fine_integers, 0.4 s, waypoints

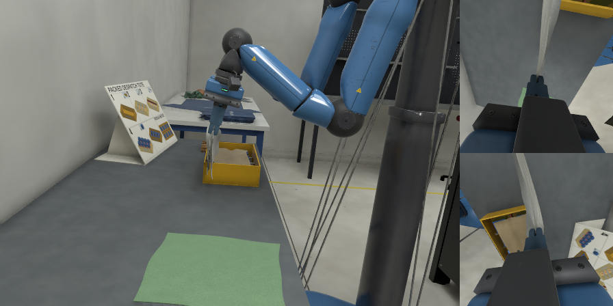R 476 -33 1007, 20 0 -98, 98 1 20, 2. L 475 155 1008, 20 0 -98, -98 -1 -20, 3. Base. Camera 448 1121 1193, -2 -97 -25, -100 0 7
47621,-3283,100699,21055,21215,2167,243,47477,15455,100792,-21290,21011,-2115,252,0,0,0

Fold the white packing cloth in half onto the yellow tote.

48040,-8111,100732,21047,21186,2154,0,47931,10639,100856,-21291,21021,-2149,0,-3,-10,-4
